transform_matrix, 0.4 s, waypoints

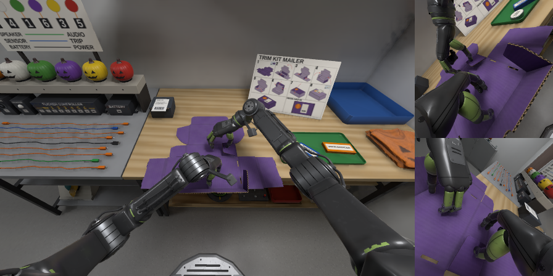R 572 -53 39, 0 6 -100, 0 100 6, 49, tips 16 15 124, 24 80 126, 6 79 125, -10 40 66, -22 39 60. L 423 -20 17, -3 -2 -100, -92 39 2, 47, tips 15 -15 124, 23 -77 125, 6 -77 124, -10 -40 66, -21 -39 59. Base. Head 0 46. Camera 100 1 574, 69 0 -72, 1 -100 0
right matrix: -1.000 -0.003 0.005 0.572 -0.003 0.998 0.056 -0.053 -0.005 0.056 -0.998 0.039; gripper: 0.049; thumb: 0.016 0.015 0.124; index: 0.024 0.080 0.126; middle: 0.006 0.079 0.125; ring: -0.010 0.040 0.066; little: -0.022 0.039 0.060
left matrix: -0.391 -0.920 -0.026 0.423 -0.920 0.391 -0.020 -0.020 0.028 0.016 -0.999 0.017; gripper: 0.047; thumb: 0.015 -0.015 0.124; index: 0.023 -0.077 0.125; middle: 0.006 -0.077 0.124; ring: -0.010 -0.040 0.066; little: -0.021 -0.039 0.059
base: 0.000 0.000 0.000
head: 0.006 0.804

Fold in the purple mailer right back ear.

right matrix: -1.000 -0.003 0.005 0.571 -0.003 1.000 -0.006 -0.042 -0.005 -0.006 -1.000 0.022; gripper: 0.048; thumb: 0.016 0.016 0.124; index: 0.024 0.079 0.126; ring: -0.010 0.040 0.067; little: -0.021 0.039 0.060
left matrix: -0.394 -0.916 -0.069 0.419 -0.919 0.395 0.001 -0.018 0.027 0.064 -0.998 0.001; gripper: 0.057; thumb: 0.015 -0.014 0.124; index: 0.024 -0.086 0.126; middle: 0.007 -0.087 0.128
head: 0.005 0.804
